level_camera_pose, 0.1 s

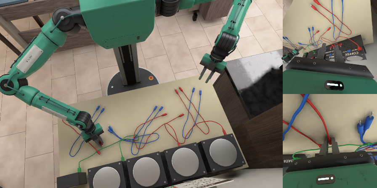R -291 1083 167, 26 87 -42, 85 0 53, 12. L 290 839 448, -28 86 -42, 84 1 -54, 26. Base. Camera 1098, -4 91 40, 100 4 0
R427771292526587458585500553012 L572710362472586458584501446026 B500500500

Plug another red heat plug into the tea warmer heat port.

R427771292527587458585500553000
